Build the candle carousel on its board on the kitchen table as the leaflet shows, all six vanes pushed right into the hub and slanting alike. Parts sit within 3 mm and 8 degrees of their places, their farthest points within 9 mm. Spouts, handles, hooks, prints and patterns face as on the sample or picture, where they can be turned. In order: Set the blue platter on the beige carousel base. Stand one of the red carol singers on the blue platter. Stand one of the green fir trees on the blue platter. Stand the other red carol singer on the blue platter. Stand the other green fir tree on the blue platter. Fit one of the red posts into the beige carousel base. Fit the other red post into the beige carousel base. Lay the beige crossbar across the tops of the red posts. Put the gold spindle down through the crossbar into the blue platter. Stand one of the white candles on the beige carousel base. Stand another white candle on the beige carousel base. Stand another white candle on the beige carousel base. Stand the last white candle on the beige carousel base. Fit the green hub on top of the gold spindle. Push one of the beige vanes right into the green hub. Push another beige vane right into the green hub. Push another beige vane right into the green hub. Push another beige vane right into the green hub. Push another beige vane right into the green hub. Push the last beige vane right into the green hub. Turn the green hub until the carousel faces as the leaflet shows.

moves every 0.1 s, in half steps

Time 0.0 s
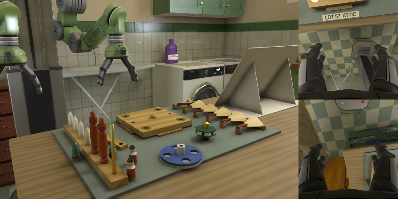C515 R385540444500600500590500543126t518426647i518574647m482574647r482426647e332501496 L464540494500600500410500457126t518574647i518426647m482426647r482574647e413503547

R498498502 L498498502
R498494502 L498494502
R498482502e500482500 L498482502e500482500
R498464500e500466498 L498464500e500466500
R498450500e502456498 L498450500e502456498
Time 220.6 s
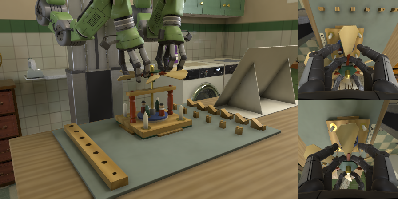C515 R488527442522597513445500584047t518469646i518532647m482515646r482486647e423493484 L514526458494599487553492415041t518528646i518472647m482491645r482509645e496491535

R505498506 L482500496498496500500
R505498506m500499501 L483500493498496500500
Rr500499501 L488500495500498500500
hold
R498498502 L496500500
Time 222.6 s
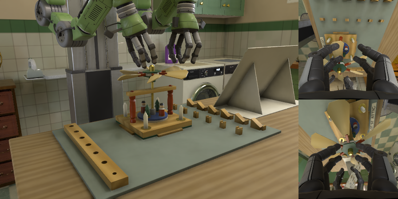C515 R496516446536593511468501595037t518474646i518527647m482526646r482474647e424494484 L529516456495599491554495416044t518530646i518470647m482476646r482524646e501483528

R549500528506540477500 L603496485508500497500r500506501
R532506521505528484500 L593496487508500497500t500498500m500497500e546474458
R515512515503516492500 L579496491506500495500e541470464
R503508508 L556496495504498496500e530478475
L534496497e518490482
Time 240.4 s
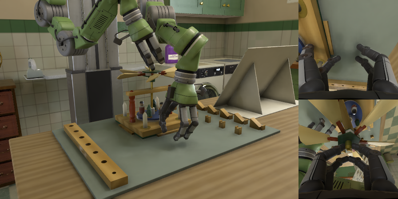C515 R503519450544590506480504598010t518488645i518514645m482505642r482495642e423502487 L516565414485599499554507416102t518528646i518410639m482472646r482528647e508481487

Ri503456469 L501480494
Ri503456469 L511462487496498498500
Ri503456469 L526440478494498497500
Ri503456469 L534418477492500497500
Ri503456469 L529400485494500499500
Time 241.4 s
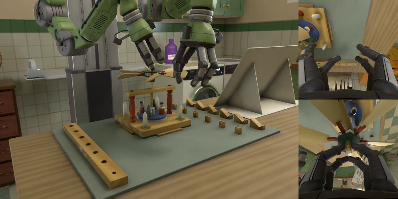C515 R503519450544590506480504598010t518488645i518514645m482505642r482495642e422502488 L527523409487599491555499417102t518528646i518410639m482472646r482528647e512468488

Ri503456469 L543450570504500498500
Ri503456469 L551480592505500493500
Ri503456469 L551492600505502493500
Ri503456469 L551498602507502493500
Ri503456469 L551500600507500493500e505522560
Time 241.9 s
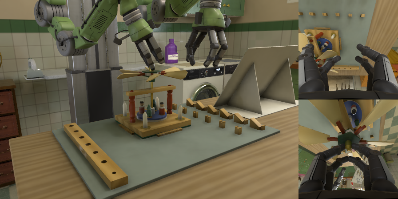C515 R503519451544590506480504598010t518488645i518514645m482505642r482495642e422502488 L540516432492599493555499416102t518528646i518410639m482472646r482528647e513471504

Ri503456469e500498502 L549502596507500493500e503524556
Ri503456469 L544502590507500493500
Ri503456469 L537500573506500495500
Ri503456469 L525502550504500498500
Ri503456469 L512502527
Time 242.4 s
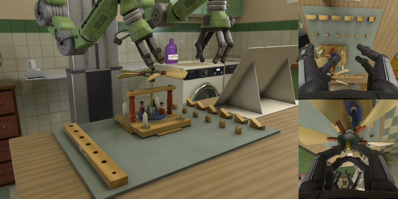C515 R503519451544590506480504598010t518488645i518514645m482505642r482495642e422502488 L551516453497600497555499416102t518528646i518410639m482472646r482528647e513476517

Ri503456469 L503502510
Ri503456469
Ri503456469
Ri503456469 L498498502
Ri503456469
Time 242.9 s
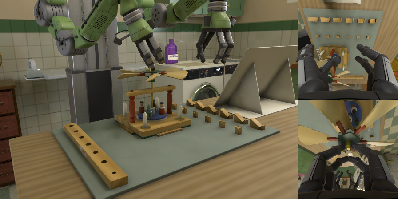C515 R503519450544590506480504598010t518488645i518514645m482505642r482495642e422502488 L551516454497600498555500416102t518528646i518410639m482472646r482528647e513476518

R495502507i503456469
R493502507i503456469
R493502507i503456469
Ri503456469
Ri503456469
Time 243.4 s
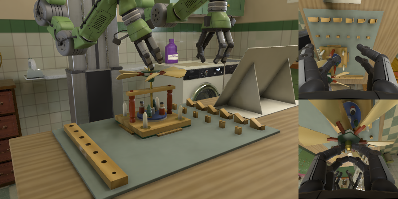C515 R502519451544589505480504598010t518488645i518514645m482505642r482495642e421502488 L552516454497600498555500416102t518528646i518410639m482472646r482528647e513476518

R498502502i503456469
R502502500i503456469
R502502498i503456469
R502502498i503456469
Ri503456469
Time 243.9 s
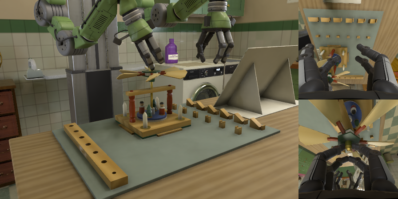C515 R503519451544590506480504598010t518488645i518514645m482505642r482495642e422502488 L551516454497600498555500416102t518528646i518410639m482472646r482528647e513476518

R500502500i503456469
Ri503456469
Ri503456469
Ri503456469
Ri503456469
Ri503456469
R498502502502498500500i503456469
Ri503456469
Ri503456469
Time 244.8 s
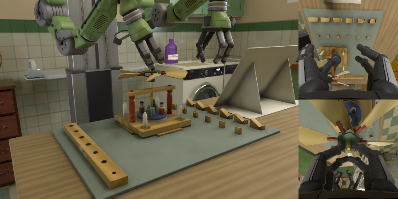C515 R503519451544589507479503598010t518488645i518514645m482505642r482495642e422502487 L551516454497600498555500416102t518528646i518410639m482472646r482528647e513476518

Ri503456469
Ri503456469
Ri503456469
Ri503456469
R498500500502500500500i503456469
R500498498504500502500i503456469
Ri503456469
Ri503456469
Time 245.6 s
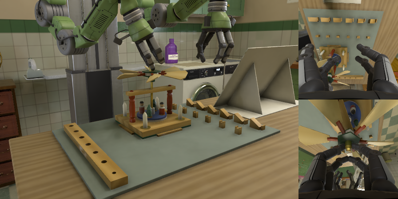C515 R503519450543590508479501598010t518488645i518514645m482505642r482495642e423501487 L552516454497600498555500416102t518528646i518410639m482472646r482528647e513476518

Ri503456469
Ri503456469
Ri503456469
Ri503456469
R496498504i503456469
Ri503456469
Ri503456469
Ri503456469
Ri503456469
Ri503456469
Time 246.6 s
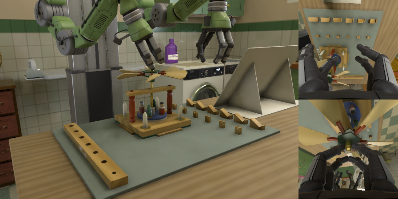C515 R502519451543590508479501598010t518488645i518514645m482505642r482495642e423501487 L552516454497600498555500416102t518528646i518410639m482472646r482528647e513476518

Rt500516493i502475488m500481490r500519490
Rt500501500i500499500m500499500r500501500
Rt500499500i500501500m500501500r500499500
Rt500499499m500501499
Rt500499499i500501499m500501499r500499499
Rt500498500i500502500m500502500r500498500
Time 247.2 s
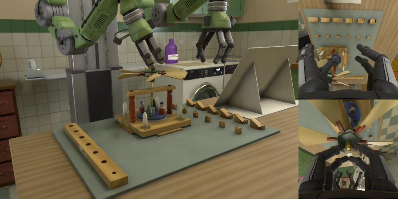C515 R502519451543590508479501598016t518485645i518517646m482508643r482493643e423501487 L552516454497600498555500416102t518528646i518410639m482472646r482528647e513476518

Rt500494501i500506501m500509502r500490502
Rt500493501i500506501m500511503r500489503
Rt500496501i500503501m500511503r500489503
Rt500498500i500501500m500507502r500493502
R496492502m500504501
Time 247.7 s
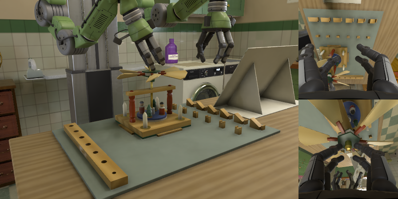C515 R502519451543590508479501598027t518479646i518522647m482520646r482480646e423501487 L552516454497600498555500416102t518528646i518410639m482472646r482528647e513476518

R492482501
R483476486500496502500r500498500
R468474463500492504500
R458480440499488506500m500501500r500499500
R453494422497482508500
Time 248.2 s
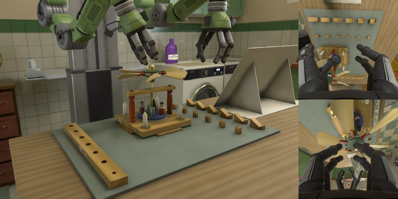C515 R495513441540591511472501596028t518478646i518522646m482521646r482478646e424496483 L552516454497600498555500416102t518528646i518410639m482472646r482528647e513476518

R450502412497480510500
R449504408495480512500
R449504408495480511500
R450504410495480511500
R450504416493482511500
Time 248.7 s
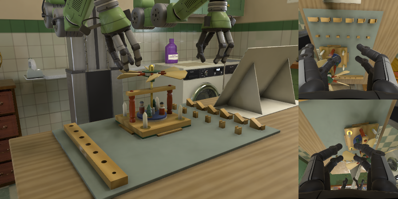C515 R482515415528595515454499589028t518478646i518522646m482522646r482478646e427484469 L552516454497600498555500416102t518528646i518410639m482472646r482528647e513476518

R455502422493482509500
R464502439495486507500
R476502460494492505500
R486500481496496502500
R495498494498498502500
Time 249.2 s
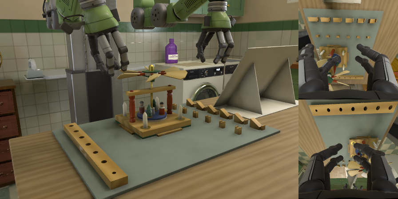C515 R474516403522596515446500584028t518478646i518522646m482522646r482478646e427478460 L551516454497600498555500416102t518528646i518410639m482472646r482528647e513476518

hold
R500498504498500500500
hold
hold
hold
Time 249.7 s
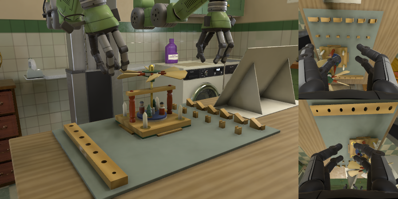C515 R475516403522597514446500584028t518478646i518522646m482522646r482478646e428478460 L551516454497600498555500416102t518528646i518410639m482472646r482528647e513476518

hold
hold
hold
hold
hold
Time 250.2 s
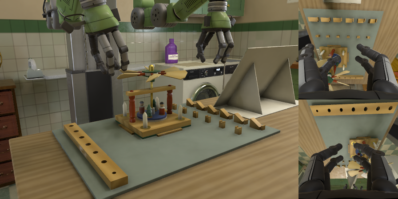C515 R475516403522597514446500584028t518478646i518522646m482522646r482478646e428478460 L551516454497600498555500416102t518528646i518410639m482472646r482528647e513476518

done
